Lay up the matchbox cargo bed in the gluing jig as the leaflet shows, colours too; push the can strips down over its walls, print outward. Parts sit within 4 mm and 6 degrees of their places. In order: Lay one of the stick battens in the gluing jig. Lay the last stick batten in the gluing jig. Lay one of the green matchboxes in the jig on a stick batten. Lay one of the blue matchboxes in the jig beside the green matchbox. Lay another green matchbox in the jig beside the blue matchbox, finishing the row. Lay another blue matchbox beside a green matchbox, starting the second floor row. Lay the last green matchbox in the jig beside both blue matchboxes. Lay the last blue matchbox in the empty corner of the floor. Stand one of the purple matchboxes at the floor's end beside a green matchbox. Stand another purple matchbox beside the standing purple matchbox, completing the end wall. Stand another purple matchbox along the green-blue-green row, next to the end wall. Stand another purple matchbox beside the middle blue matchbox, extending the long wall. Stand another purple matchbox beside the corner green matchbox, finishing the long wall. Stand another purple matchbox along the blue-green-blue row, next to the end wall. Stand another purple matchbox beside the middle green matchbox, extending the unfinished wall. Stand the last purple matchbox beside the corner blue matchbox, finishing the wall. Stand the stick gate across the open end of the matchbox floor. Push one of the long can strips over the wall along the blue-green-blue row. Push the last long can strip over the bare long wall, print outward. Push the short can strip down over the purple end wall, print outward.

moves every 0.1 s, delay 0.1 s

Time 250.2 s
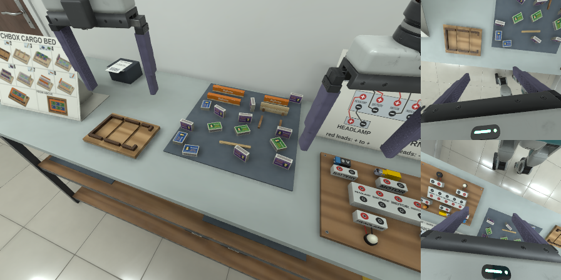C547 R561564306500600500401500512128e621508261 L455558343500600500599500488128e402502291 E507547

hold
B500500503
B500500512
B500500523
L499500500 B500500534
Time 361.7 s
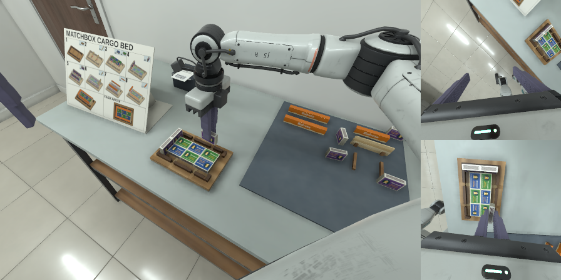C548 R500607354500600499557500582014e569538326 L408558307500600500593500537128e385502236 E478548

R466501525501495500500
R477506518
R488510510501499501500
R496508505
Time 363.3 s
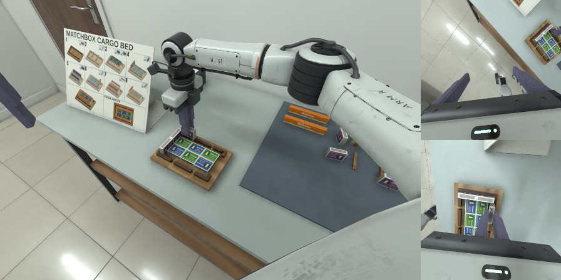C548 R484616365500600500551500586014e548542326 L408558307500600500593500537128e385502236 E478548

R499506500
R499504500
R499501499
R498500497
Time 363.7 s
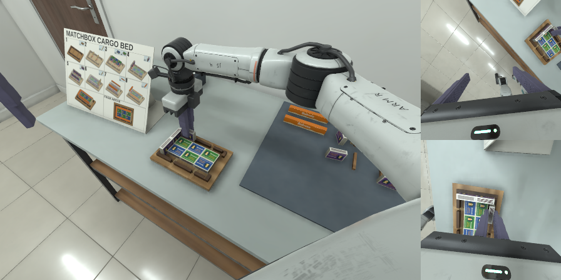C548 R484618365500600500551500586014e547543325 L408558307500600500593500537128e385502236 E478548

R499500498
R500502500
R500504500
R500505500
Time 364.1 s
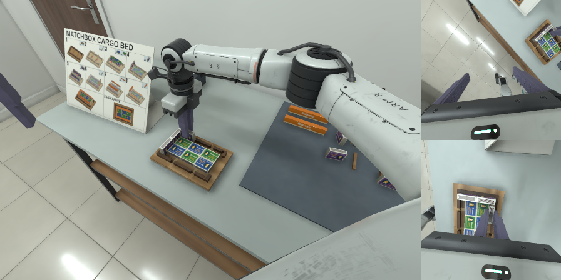C548 R484618365500600500551500586014e547543325 L408558307500600500593500537128e385502236 E478548

R500507500
R500509500
R500509500
R499506501
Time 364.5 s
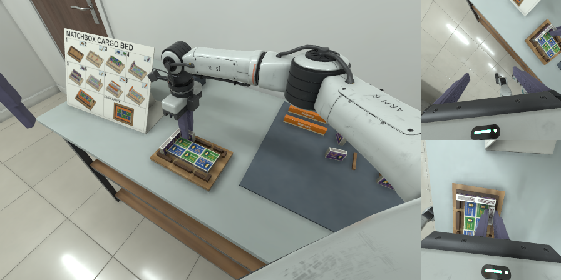C548 R483620365500600501551499586015e547544325 L408558307500600500593500537128e385502236 E478548

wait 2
R500505501
hold
R500504501
R500502500
R501499500
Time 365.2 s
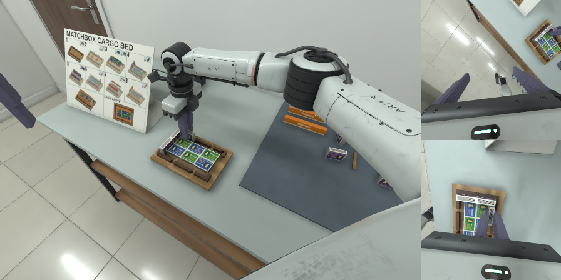C548 R483620365500600500551500586014e546544325 L408558307500600500593500537128e385502237 E478548

R501498499
R500498498
hold
R499501500
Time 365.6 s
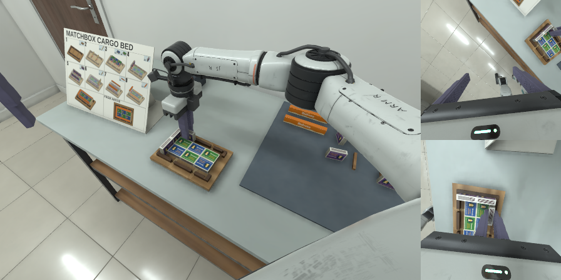C548 R483620364500600500551500586014e547544325 L408558307500600500593500537128e385502236 E478548

R500503500
R500504499
R500505500
R500505500
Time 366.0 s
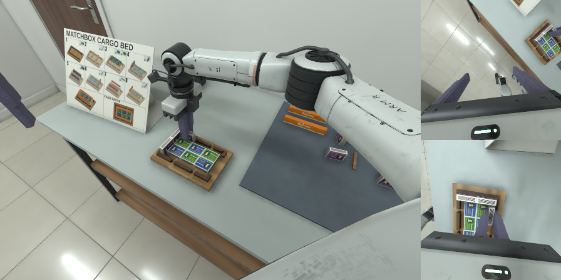C548 R483621364500600500551500586014e547544325 L408558307500600500593500537128e385502236 E478548

R500504501
R500503502
hold
R500501501
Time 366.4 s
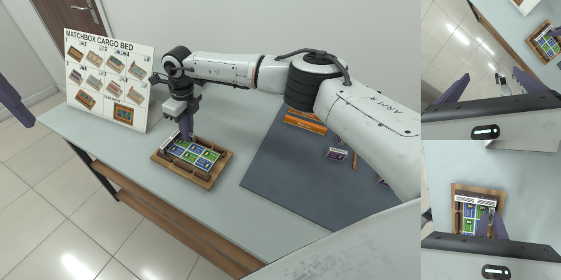C548 R483622364500600500551500586014e547545325 L408558307500600500593500537128e385502236 E478548

hold
hold
hold
R500500500500500500505
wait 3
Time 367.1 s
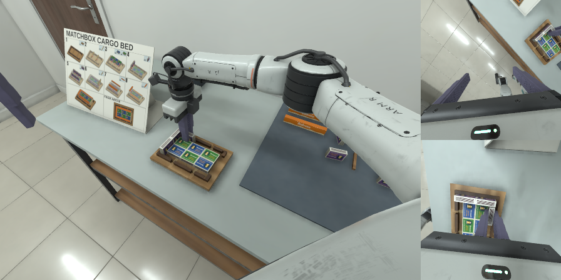C548 R483623365500600500551500586014e546545325 L408558307500600500593500537128e385502236 E478548

hold
hold
R500495500
R500486500
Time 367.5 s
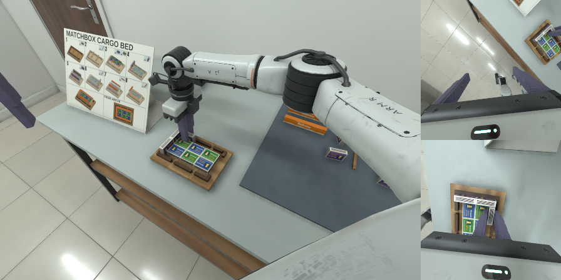C548 R483623365500600500551500586019e546545325 L408558307500600500593500537128e385502236 E478548

R507480499
R519479497500499500500
R533483496
R545492495499498500500
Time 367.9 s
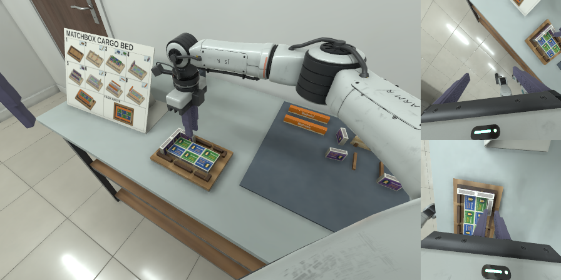C548 R489614364500600501550499587019e552542326 L408558307500600500593500537128e385502236 E478548

R552499493499497500508
R553501493499497500500
R553500493499497500500
R552500493499497500500
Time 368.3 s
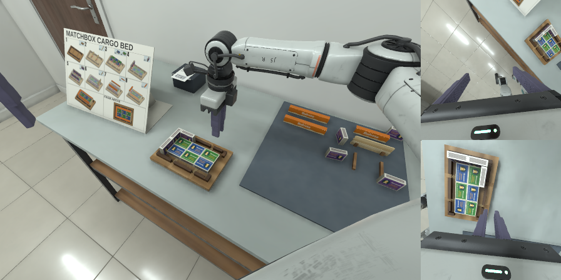C548 R512613361499600501546500589019e575540325 L408558307500600500593500537128e385502236 E478548

R552501493499498499500
R553501493499498499500
R553500493500497500500
R552500493500497500500
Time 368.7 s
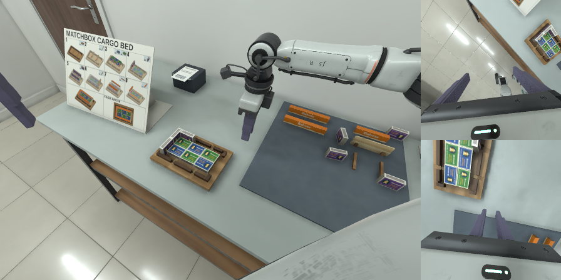C548 R535613358500600500543500590027e596540318 L408558307500600500593500537128e385502236 E478548

R552500493499497499500
R552500493499498499500e533493474
R552500493500498500500
R553500493500497500500
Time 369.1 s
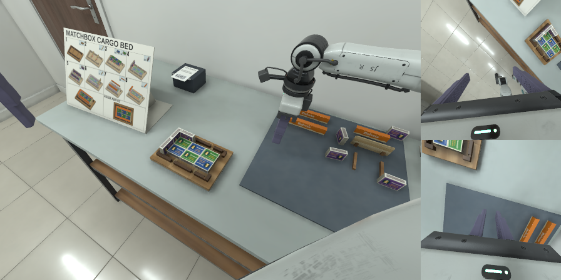C548 R558613354500600500539500592027e613538306 L408558307500600500593500537128e385502236 E478548

R553500493499497499500
R552500493499498499500
R552500493500498500500
R552500493500497500500
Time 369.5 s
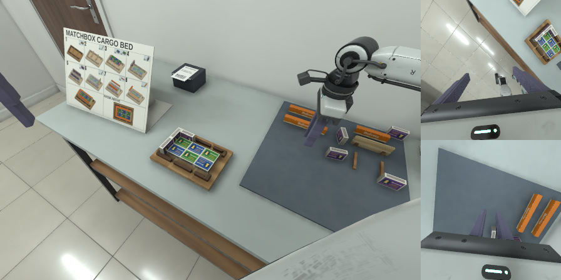C548 R582613351500600500535500594027e625537292 L408557307500600500593500537128e385502236 E478548

R550503494500497499500
R547506495500498499500
R535510496
R518515497500499500500
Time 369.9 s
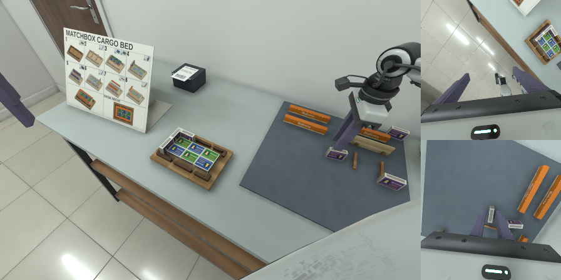C548 R603614349500600500532500595027e631536280 L408557307500600500593500537128e385502236 E478548

R506513499
R501506500
R500502500
R500500500
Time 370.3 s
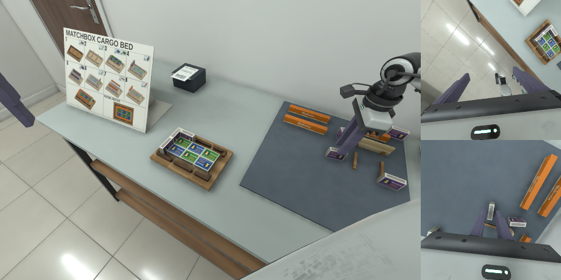C548 R606619348500600500531500595027e632536279 L408557307500600500593500537128e385502236 E478548

hold
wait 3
R500506500
R499511500
R499513500
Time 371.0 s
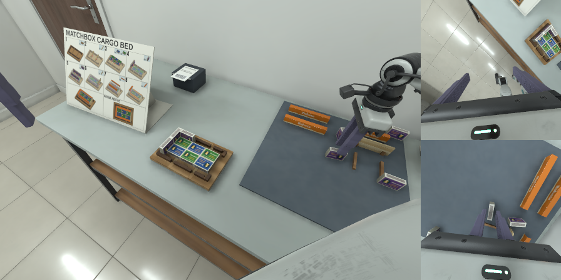C548 R606620348500600500531500595027e632536279 L408557307500600500593500537128e385502236 E478548

R500512500
R500507500
hold
R500500500
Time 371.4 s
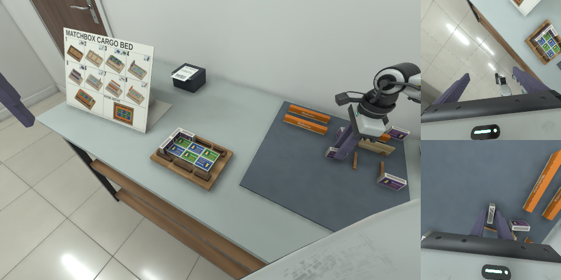C548 R606624348500600500531500595027e631536280 L408557307500600500593500537128e385502236 E478548

R500500500500500500485
hold
hold
hold
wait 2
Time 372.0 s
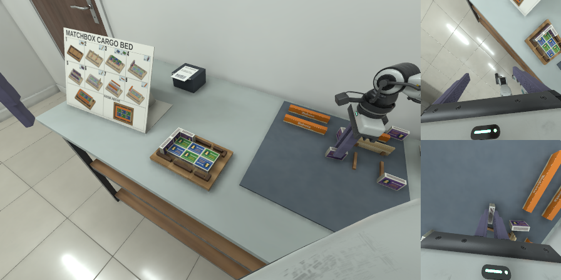C548 R606624348500600500531500595014e631536280 L408557307500600500593500537128e385502236 E478548

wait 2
R500490500
R500479500
R498469500
R492463501500501500500
